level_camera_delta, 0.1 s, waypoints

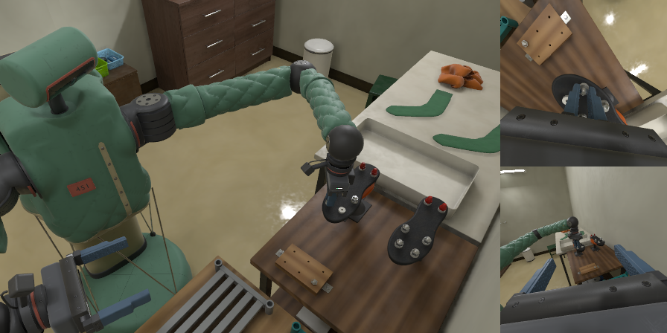R -192 521 295, 85 7 52, 52 -9 -85, 110. L 232 758 650, 0 100 0, 6 0 100, 15. Camera 928, 0 70 72, 100 -1 0

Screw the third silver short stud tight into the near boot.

R500500500500500500500 L499500500500519500491
